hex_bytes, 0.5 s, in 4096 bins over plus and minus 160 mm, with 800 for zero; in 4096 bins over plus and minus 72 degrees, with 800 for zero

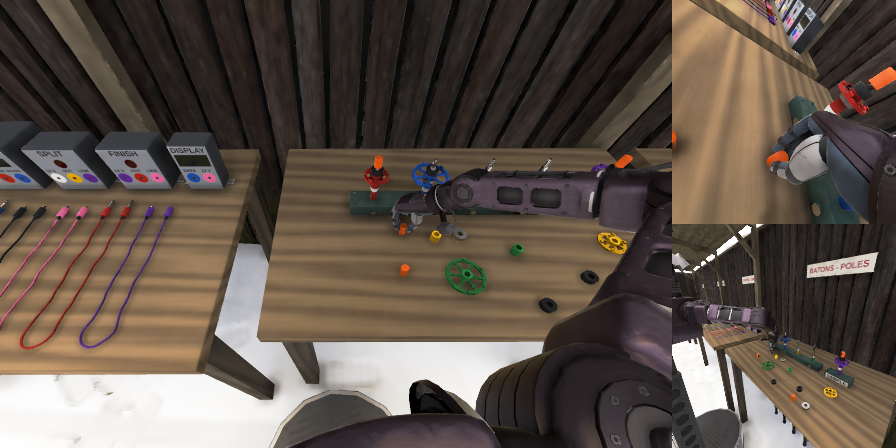R 165 532 406, 0 100 0, -82 0 57, 10, tips 12 28 104, 20 49 106, 5 51 105, -8 34 51, -17 34 46. Base. Camera 557, 0 79 62, 100 0 0

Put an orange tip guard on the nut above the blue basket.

8008003737FE800824FFF8008008008008008008008008008018067DE7FA7FF7E6800800800
